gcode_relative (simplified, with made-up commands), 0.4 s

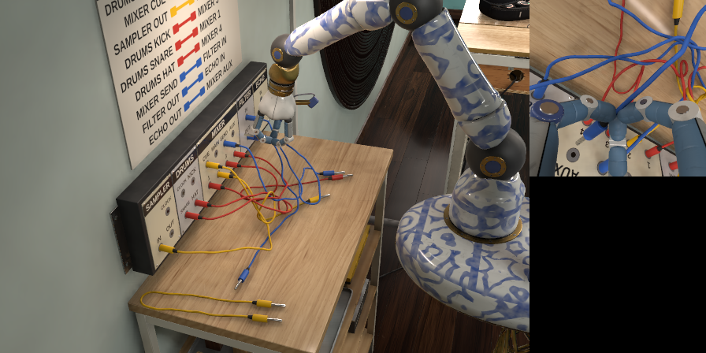R 575 -80 152, 19 0 -98, -12 99 -2, 0, tips 0 -11 132, 7 5 132, -4 3 133. Base. Camera 90 1079 896, 33 -76 -56, -93 -37 -5

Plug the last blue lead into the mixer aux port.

G91 G1 X15.0 Y3.2 Z-0.3 A-0.5 B-0.6 C2.4 S0.0
